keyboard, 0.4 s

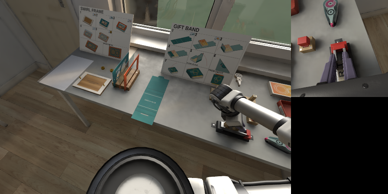R 433 558 259, 64 72 -26, -36 -1 -93, 15. Base. Camera 616, 0 79 61, 100 0 0

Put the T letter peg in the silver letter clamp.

> f1 z13
